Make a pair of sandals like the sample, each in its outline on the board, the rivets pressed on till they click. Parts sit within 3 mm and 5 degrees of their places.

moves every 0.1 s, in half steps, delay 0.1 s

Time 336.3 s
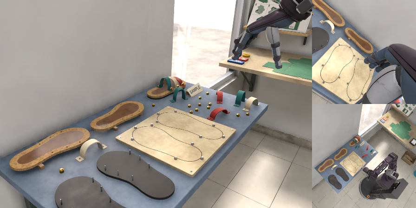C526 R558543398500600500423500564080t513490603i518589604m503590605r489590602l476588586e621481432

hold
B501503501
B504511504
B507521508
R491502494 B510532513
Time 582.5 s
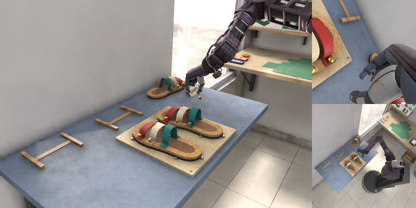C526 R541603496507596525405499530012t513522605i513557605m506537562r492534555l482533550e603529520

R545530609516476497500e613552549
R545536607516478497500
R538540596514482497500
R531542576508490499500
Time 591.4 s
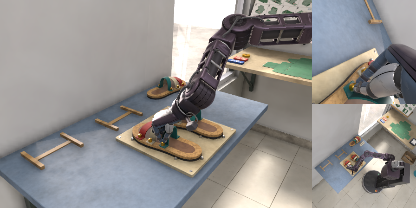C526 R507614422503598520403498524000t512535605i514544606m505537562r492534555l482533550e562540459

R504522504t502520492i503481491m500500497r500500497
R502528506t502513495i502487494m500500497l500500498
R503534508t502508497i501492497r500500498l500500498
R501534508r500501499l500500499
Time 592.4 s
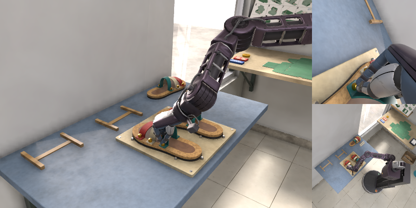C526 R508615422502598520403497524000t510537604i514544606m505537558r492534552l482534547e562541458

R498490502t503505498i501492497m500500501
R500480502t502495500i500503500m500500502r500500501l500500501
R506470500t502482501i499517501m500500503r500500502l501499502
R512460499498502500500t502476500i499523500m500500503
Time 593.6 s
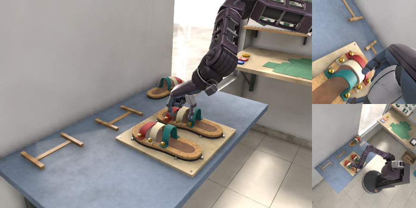C526 R522592426501600508407498537028t513511604i513567605m505537562r492534555l482533550e566517470

R567476518492512503500e523444513
R561482514492510503500e522446505
R553486513494508500500e520456501
R543492509
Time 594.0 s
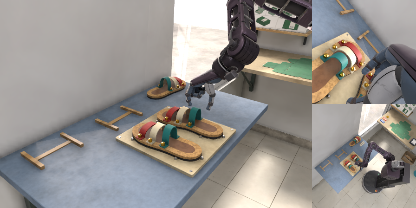C526 R535587430500600501411499545028t513511604i513567605m505537562r492534555l482533550e571505473

R532496506500502500500
R522498505
R514500501
R508500499
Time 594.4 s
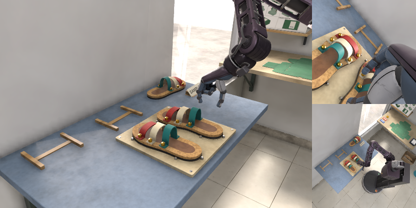C526 R542586432499600500412499547028t513511604i513567605m505537562r492534555l482533550e573501474

hold
hold
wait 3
R500500496
hold
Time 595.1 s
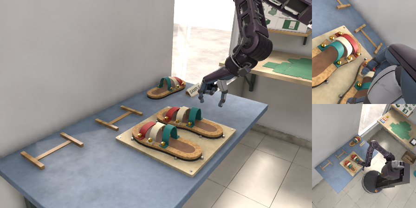C526 R543586432500600500412500547028t513511604i513567605m505537562r492534555l482533550e573501474

hold
R502500498
hold
hold
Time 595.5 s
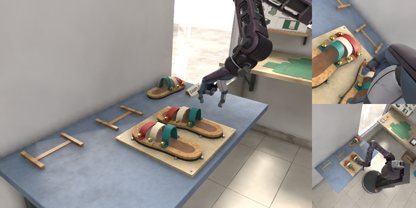C526 R543586432500600500412500547028t513511604i513567605m505537562r492534555l482533550e573501474

hold
hold
hold
hold
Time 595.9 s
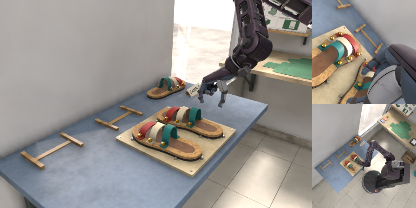C526 R543586432500600500412500547028t513511604i513567605m505537562r492534555l482533550e573501474

done
